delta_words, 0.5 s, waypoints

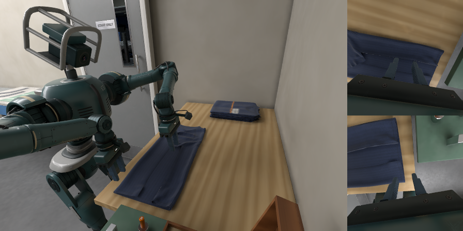R -230 452 522, 12 99 2, -28 5 -96, 36. L -23 431 657, 13 99 0, -38 5 -92, 36. Base. Camera 1402, -2 40 91, 100 6 0

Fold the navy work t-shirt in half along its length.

R left 22 down 60 away 37 tipaway 5 cw 5 tipleft 4 L left 37 down 79 near 135 tipaway 6 ccw 1 tipleft 4 B500500500
